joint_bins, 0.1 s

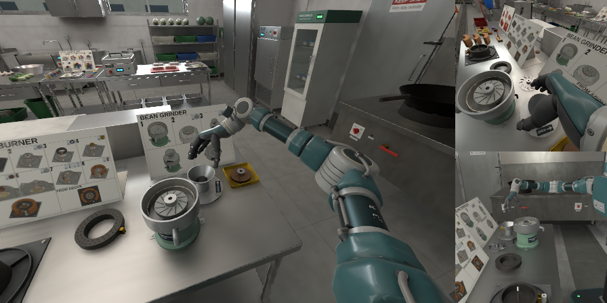R joints 78 53 -68 70 118 -71 -12, 614 -208 208, -30 45 -84, 83 56 0, 88, tips 16 -5 124, 21 98 125, 4 99 126, -12 99 121, -27 97 106. Torso joints 657. Base. Camera 132 -46 596, 72 -39 -57, -47 -88 0

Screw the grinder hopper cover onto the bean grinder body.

117 135 134 124 136 145 142 234 128 128 128 128 128 128 128 128 128 128 128 128 128 128 128 128 128 128 128
